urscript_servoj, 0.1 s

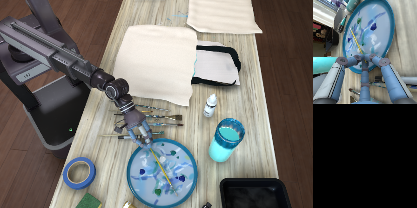R joints -19 80 80 -28 -41 -145, 818 179 37, 81 -5 -58, -58 3 -81, 0, tips 0 -9 145, 6 3 147, -6 4 147. Torso joints 449. Camera 1132 -1 862, -45 32 -83, 61 79 -2
servoj([-0.3241, 0.080, 0.080, -0.4821, -0.7147, -2.5345])
rq_move(255)
set_thumb([0.000, -0.009, 0.145])
set_index([0.006, 0.003, 0.147])
set_middle([-0.006, 0.004, 0.147])
set_torso([0.449])

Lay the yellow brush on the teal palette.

servoj([-0.3241, 0.080, 0.080, -0.4841, -0.7129, -2.5334])
set_thumb([0.000, -0.001, 0.142])
set_index([-0.004, -0.005, 0.141])
set_middle([0.004, -0.004, 0.140])
set_torso([0.446])
